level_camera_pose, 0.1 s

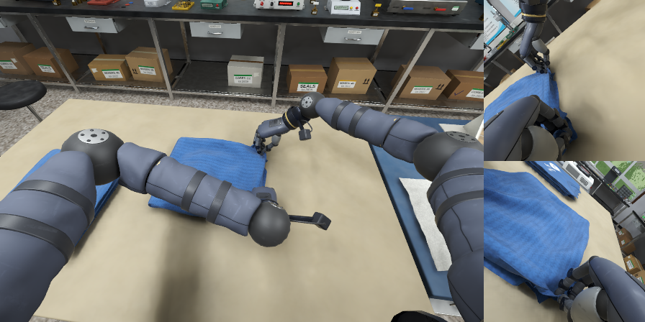R 79 530 511, -7 100 1, -99 -7 15, 0, tips 15 50 119, 23 57 125, 4 50 122, -13 53 122, -28 55 109. L 63 531 273, 0 100 6, -3 6 -100, 0, tips 16 -51 118, 19 -57 125, 3 -56 124, -12 -55 122, -28 -56 109. Base. Head -7 49. Camera 547, 0 75 66, 100 0 0
R520632378493600501401493515000t500500500i500500500m500500500r500500500l500500500 L516633318500600506497506400000t500500500i500500500m500500500r500500500l500500500 B500500500 E500500

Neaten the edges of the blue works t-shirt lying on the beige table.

R520633378t506525484i496480491m501495498 L516633319500600506497506400000t504478487i500522490m501508496r500503500l500501500
